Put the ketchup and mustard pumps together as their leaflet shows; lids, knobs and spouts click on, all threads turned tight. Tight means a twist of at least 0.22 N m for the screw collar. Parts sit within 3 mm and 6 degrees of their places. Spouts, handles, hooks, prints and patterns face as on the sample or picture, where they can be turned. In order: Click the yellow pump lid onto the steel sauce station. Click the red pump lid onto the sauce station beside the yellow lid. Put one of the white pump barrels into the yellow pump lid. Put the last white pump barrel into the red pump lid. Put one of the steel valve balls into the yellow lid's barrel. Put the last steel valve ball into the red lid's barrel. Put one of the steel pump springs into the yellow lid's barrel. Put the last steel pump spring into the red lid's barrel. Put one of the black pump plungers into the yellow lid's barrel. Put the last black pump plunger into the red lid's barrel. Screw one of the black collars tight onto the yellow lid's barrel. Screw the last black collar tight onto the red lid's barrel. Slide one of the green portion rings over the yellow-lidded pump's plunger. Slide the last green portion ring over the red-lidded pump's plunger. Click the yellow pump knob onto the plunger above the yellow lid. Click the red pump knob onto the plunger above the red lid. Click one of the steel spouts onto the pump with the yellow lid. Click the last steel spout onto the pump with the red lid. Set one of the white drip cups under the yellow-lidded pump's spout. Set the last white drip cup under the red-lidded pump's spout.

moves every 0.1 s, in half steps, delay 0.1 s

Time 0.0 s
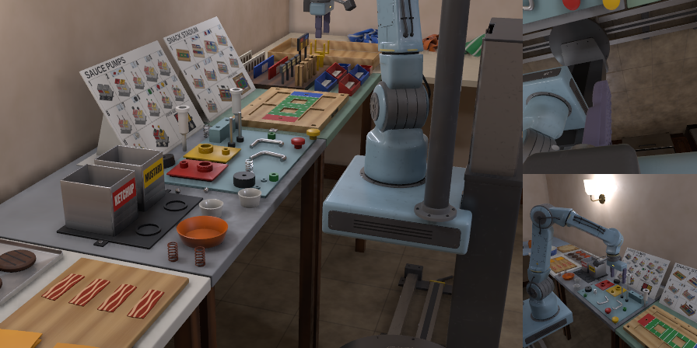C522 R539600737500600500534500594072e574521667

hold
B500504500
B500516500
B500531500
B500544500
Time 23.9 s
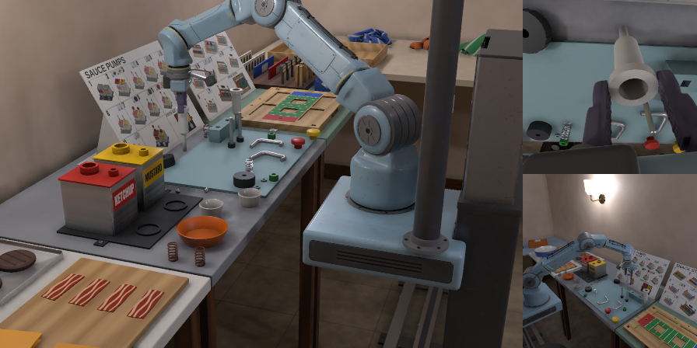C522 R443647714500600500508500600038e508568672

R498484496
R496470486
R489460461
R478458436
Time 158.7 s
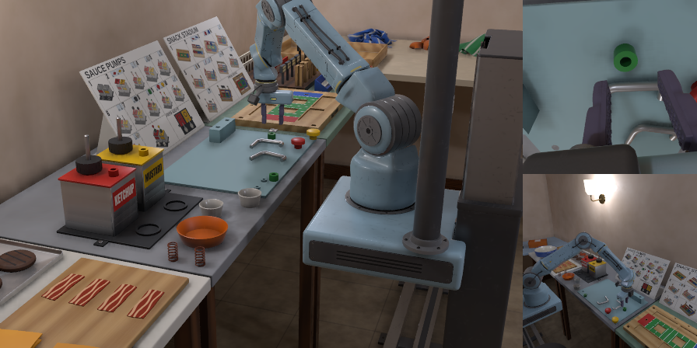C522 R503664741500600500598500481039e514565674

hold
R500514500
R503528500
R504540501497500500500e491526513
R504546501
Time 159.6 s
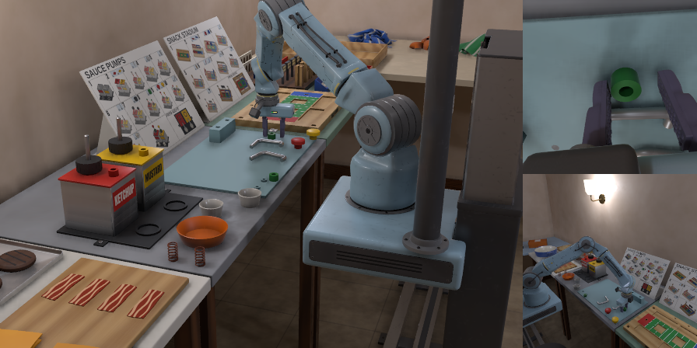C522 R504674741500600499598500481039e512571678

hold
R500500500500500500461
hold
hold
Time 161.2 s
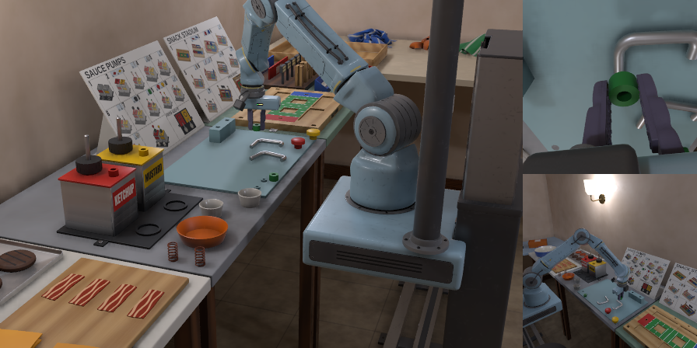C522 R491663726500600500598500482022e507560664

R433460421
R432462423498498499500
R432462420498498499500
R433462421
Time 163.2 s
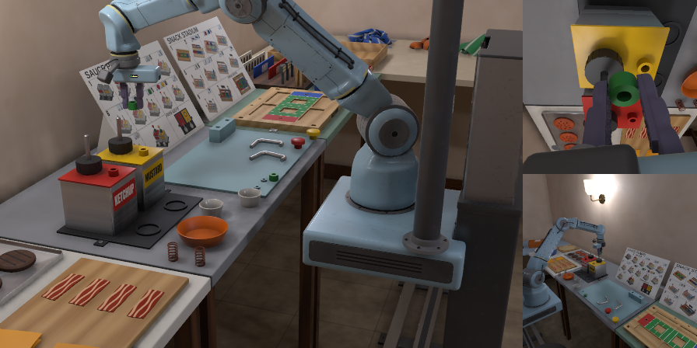C522 R420621640500600500600500490022e492551606

R475504473
R491518489
R498514499
R500506500
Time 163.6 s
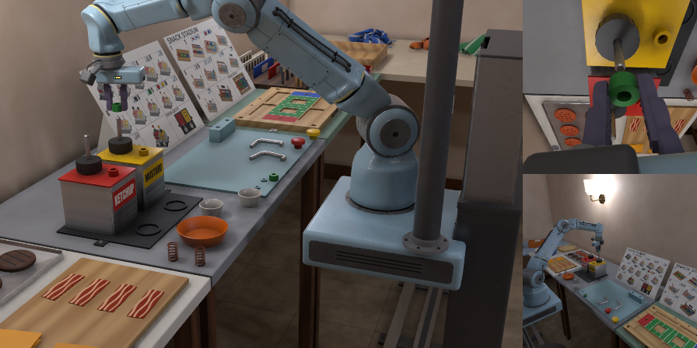C522 R414621634500600500600500491022e489554604

hold
hold
R500510503
R500522506
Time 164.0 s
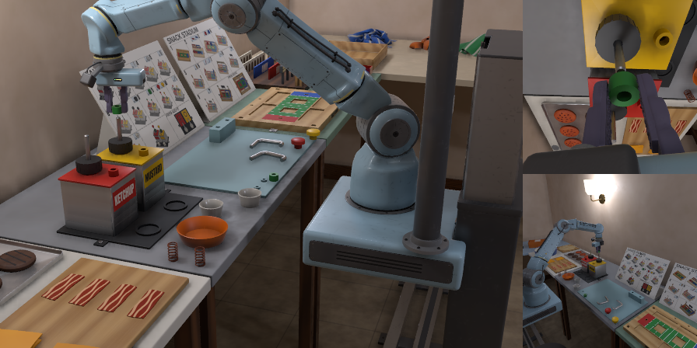C522 R414621634500600500600500491022e488555604

R499534504
R499538502
R500550500
R500556500
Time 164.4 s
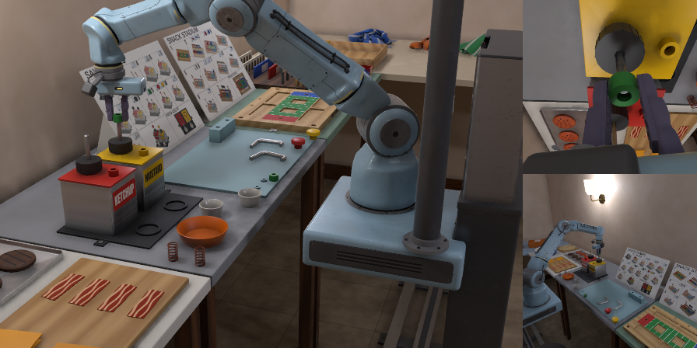C522 R414628634500600500600500491022e487556604

R498548499
R500532500
R500516500
hold
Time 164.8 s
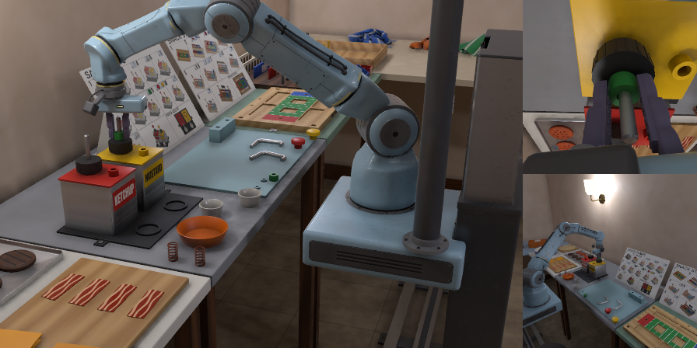C522 R414638634500600500600500491022e485559603

R500500500
hold
R500500500500500500511
hold
hold
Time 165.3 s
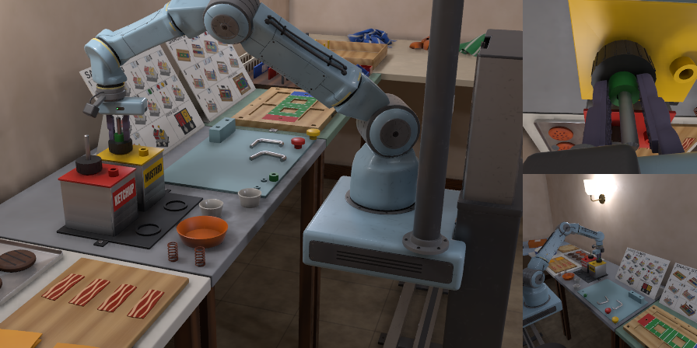C522 R414638634500600500600500491023e485560603

hold
R499498502
R497488503
R495476509
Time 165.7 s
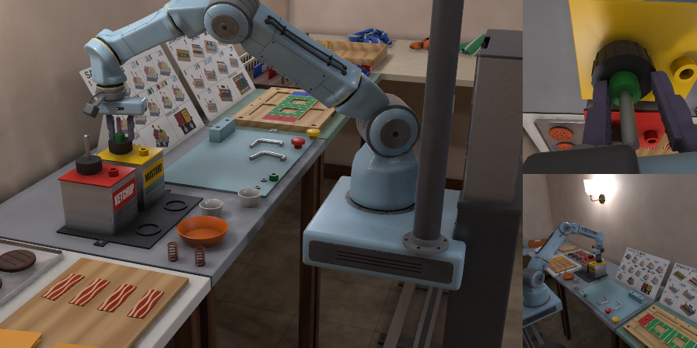C522 R414638634500600500600500491034e484560603

R495476524
R500486540497502500506
R520498544
R542508540496504502500
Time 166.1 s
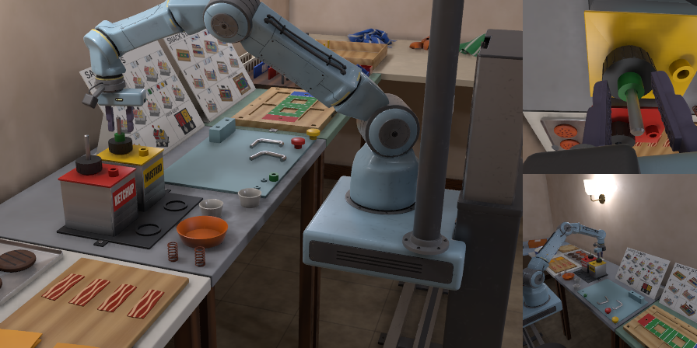C522 R413634639500600499600500491036e484560607

R570516532493506502500
R590524528490508502500
R601528524490508502500
R601530521490508502500
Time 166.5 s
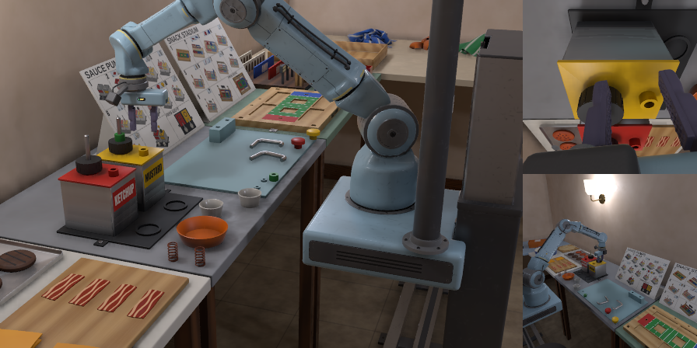C522 R427637647499600494599501486040e491552611

R599530523490508502500
R601530524489508501500
R601528524489508501500
R601530524490508502500
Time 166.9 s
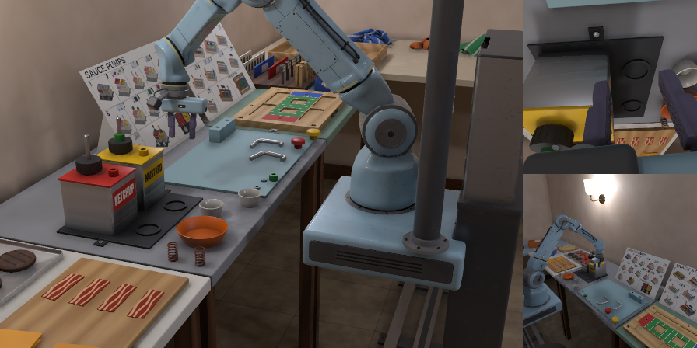C522 R449644652496599487598501480040e500543616

R604528524490508502500
R601528524490508502500
R601530524490508502500
R599528523490508502500
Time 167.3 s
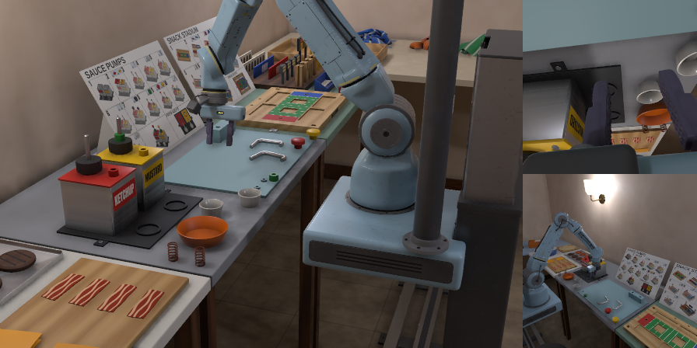C522 R471650657493598480597501474040e508538625

R601530524489508501500
R600530526489508501500
R591530523492508501500
R579530519
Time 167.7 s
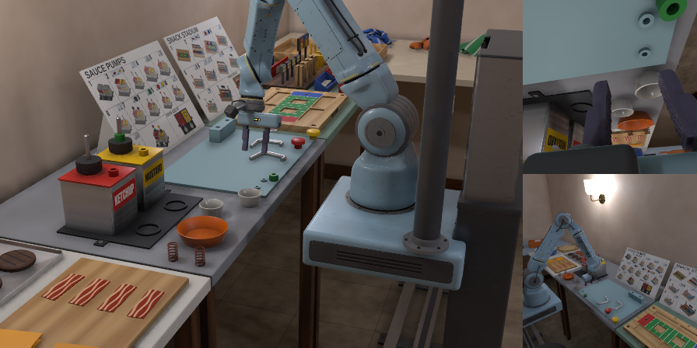C522 R493656663490596473595500468040e515537637

R549528508497502500500
R523524501
R506514500
hold
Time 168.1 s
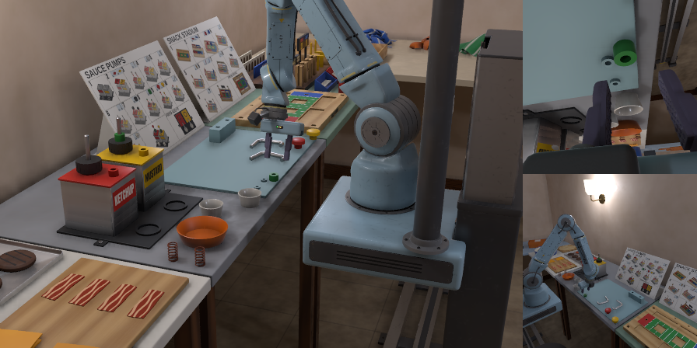C522 R505662665489595470594500466040e517540646

R500500500
hold
R500502500
R498514496e486508501
R497526492
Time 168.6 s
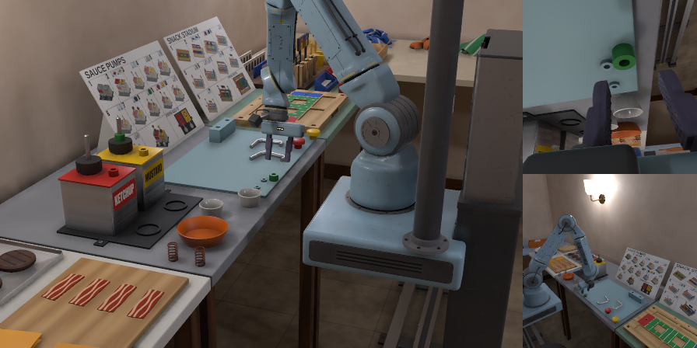C522 R505663665490595470594500466040e517540646

R495538488503500500500
R499544486
R499536486
R499524492
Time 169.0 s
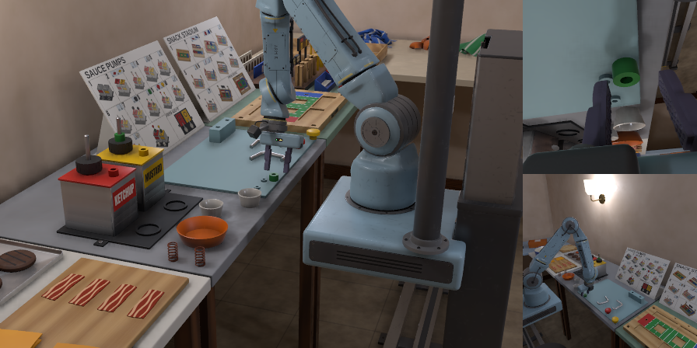C522 R504671662490595471594500466040e512545649

R500512497
hold
hold
R500498500500500500461
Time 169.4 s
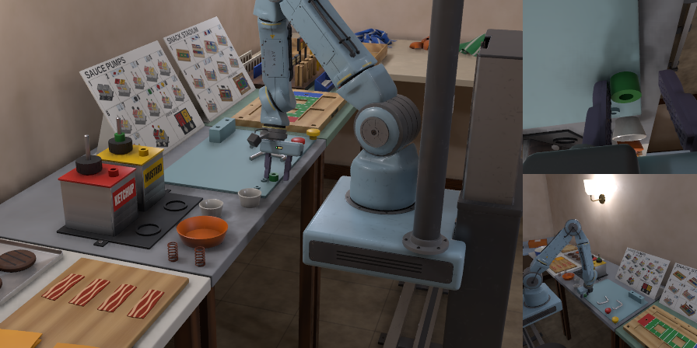C522 R504674661490595471594500466040e511547651

hold
hold
hold
hold
